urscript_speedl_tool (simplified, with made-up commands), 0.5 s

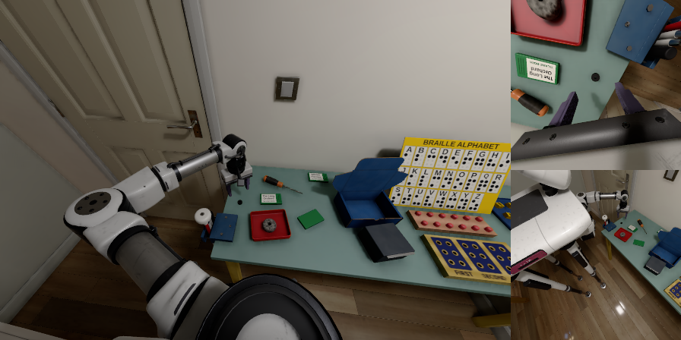R -71 559 453, 0 100 -1, -88 -1 -47, 68. Base. Camera 653, 0 70 71, 100 0 0

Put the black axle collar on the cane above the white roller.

speedl(in_tool([0.000, -0.002, 0.087, 0.00, 0.00, -0.31]), a=5)
rq_move(97)
set_base([0.000, 0.000, 0.000])
